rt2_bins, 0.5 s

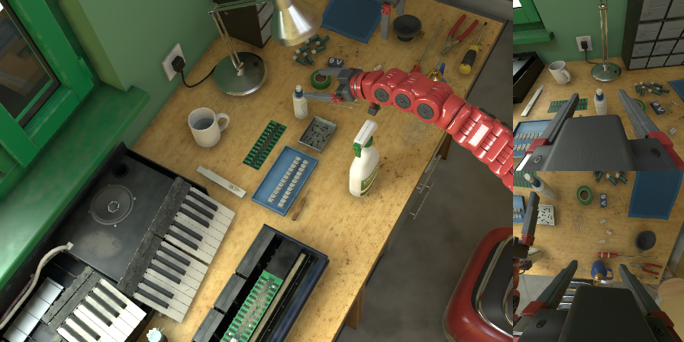R 679 -181 272, 0 0 -100, 0 -100 0, 80. L 797 20 183, 88 0 -47, 0 -100 0, 76. Camera 269 875 1527, 34 -36 -87, -85 -52 -12

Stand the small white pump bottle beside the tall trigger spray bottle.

0 128 128 89 128 128 128 0 128 128 89 128 128 128 13
